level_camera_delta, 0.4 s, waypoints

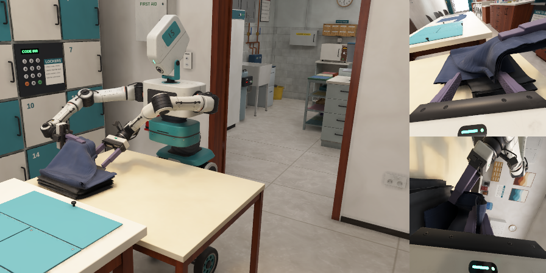R -569 565 1703, 84 9 -54, 7 -100 -5, 8. L -498 645 1677, -52 46 -72, -81 0 59, 100. Base. Camera 725, 1 29 96, 100 -3 0

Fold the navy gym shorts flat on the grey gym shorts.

R501507503500500500499 L515500493498500500500 B500500500
